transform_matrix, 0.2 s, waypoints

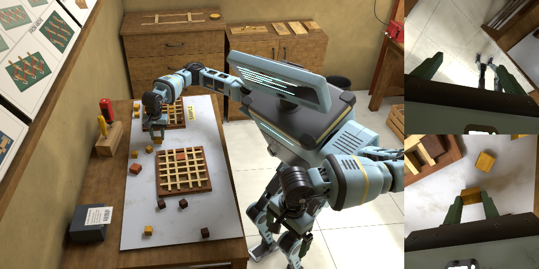R 442 -478 59, 0 0 -100, 79 -61 0, 38. L 477 337 252, 0 0 -100, 0 -100 0, 110. Base. Camera 956 653 1057, -44 -64 -63, -81 58 -3
right matrix: 0.612 0.791 0.000 0.442 0.791 -0.612 -0.004 -0.478 -0.004 0.002 -1.000 0.059; gripper: 0.038
left matrix: 1.000 0.000 0.000 0.477 0.000 -1.000 0.000 0.337 0.000 0.000 -1.000 0.252; gripper: 0.110
base: 0.000 0.000 0.000

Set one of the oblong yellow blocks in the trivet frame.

right matrix: 0.605 0.796 0.000 0.440 0.796 -0.605 -0.004 -0.469 -0.004 0.002 -1.000 0.094; gripper: 0.028
